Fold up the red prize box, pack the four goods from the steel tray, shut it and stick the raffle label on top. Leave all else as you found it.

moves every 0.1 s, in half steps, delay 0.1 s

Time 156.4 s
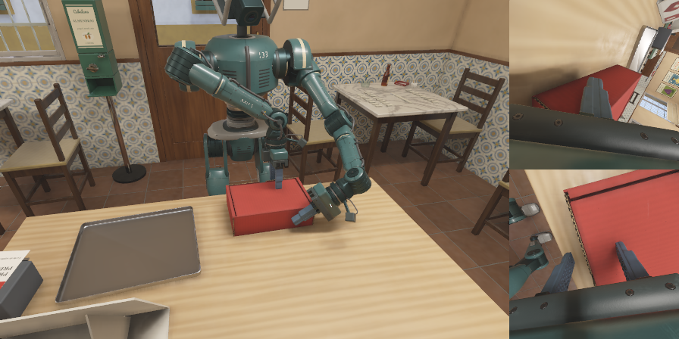C532 R520636444503599486519485403063e454542450 L530642406420557484444418489000e579600488

R499466502502500501483 L527486479
R498456496 L545476487
R490456494498500499500 L561470499
R474460489488500497500e472454509 L577464508
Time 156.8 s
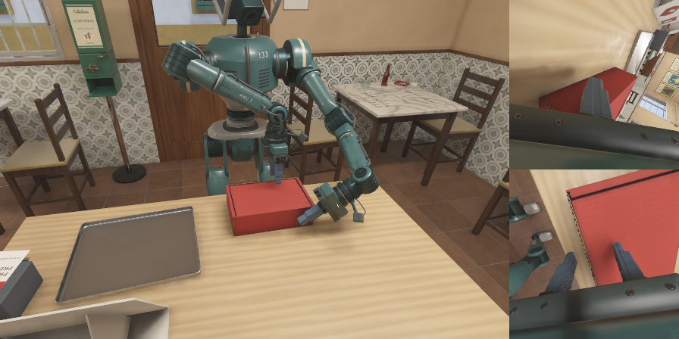C532 R519630444503599486519486403051e452539450 L535639403419557485444418489000e578597486

R455468482475500495500 L580462515
R445472479471500494500 L581460520
R442476477471500494500 L577460523498502499500
R440478476470500496500 L565460532486510496500
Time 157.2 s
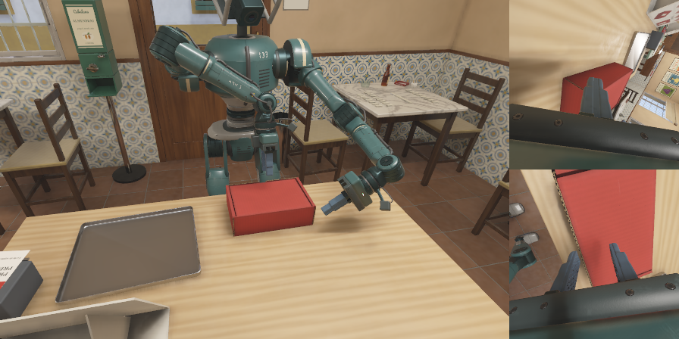C532 R511622440506596471519471406046e444529452 L553631406420557484444418489000e587593489

R440476476470502496500 L550462541472520493500
R442476477471502494500 L531466553460530490500
R440478476471500494500e439502501 L521466559452538487500e551504559
R442480477471500494500e430520496 L514466562450540486500
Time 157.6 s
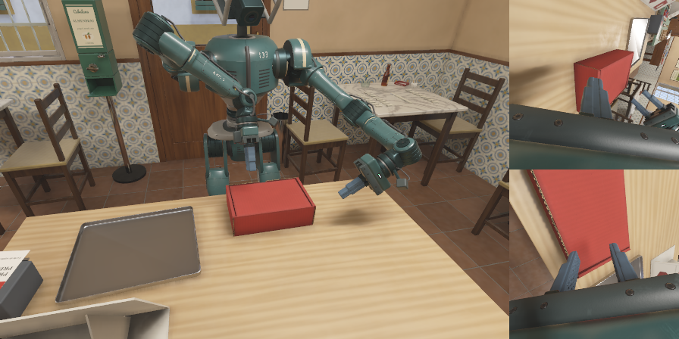C532 R498617435510586450517449416046e434523454 L564623415421559484439422513000e598593498

R441482474471500494500e424534494 L513468564450540486500
R438486468470500496500e414550495 L512468565450540486500
R434490463471500494500e406562502 L509470566450540486500
R431496459473500495500e402566511 L499476572453538488500
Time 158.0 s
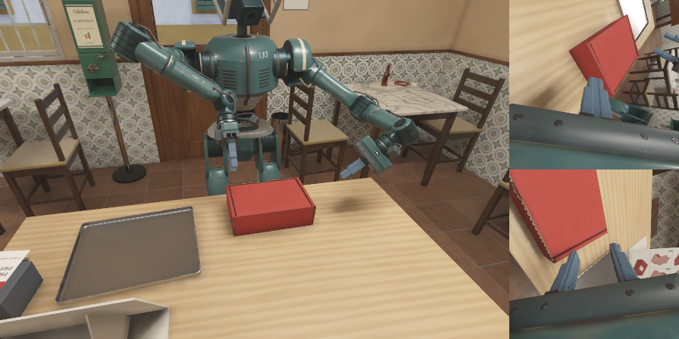C532 R484613429514572432514431429046e416530453 L567615429422561484443443559000e608593512

R431500456473500495500e405572522 L490480583455538489500
R432500457473500495500e408572533 L483486587458536489500
R432498454471500494500e408574545 L480486588460536490500
R432498454471500494500e414570554 L478488587461536488500
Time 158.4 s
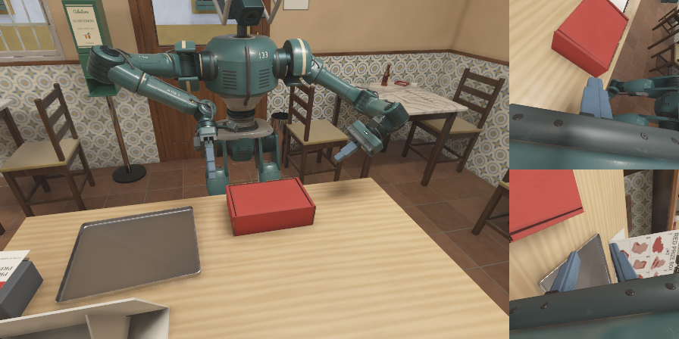C532 R469613419516556419511417445046e394545458 L566611447424563484460474588000e615592529

R436500459475500495500e427558556 L479490583462534489500
R459500475483500497500e457534537 L487494553477520496500
L497498517494506499500
R501500498
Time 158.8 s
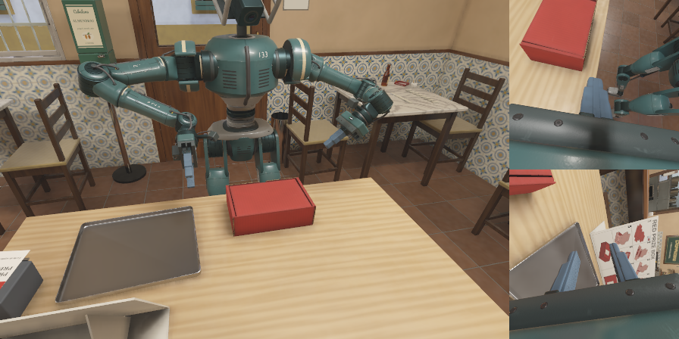C532 R456613412518541411508409460046e379557469 L561609463425565485480500598000e620586544

hold
hold
hold
B500499500
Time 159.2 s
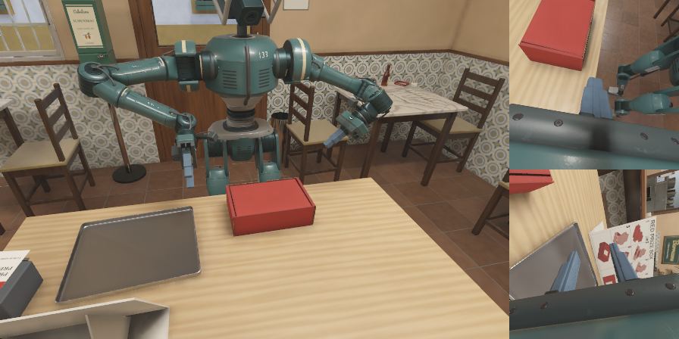C532 R456613411518540410508408460046e379557469 L562609463425565485480500598000e620586544

B499497500
B498494500
B496490500
B495487500
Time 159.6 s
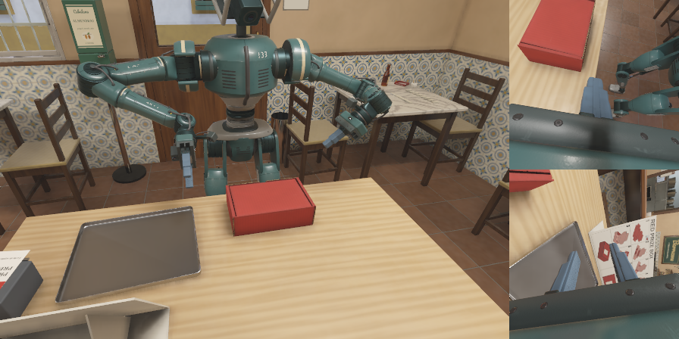C532 R455613412518540410508409460046e378557469 L560609463425565485480500598000e618586544

B494484500
B493481500
B492479500
B491476499
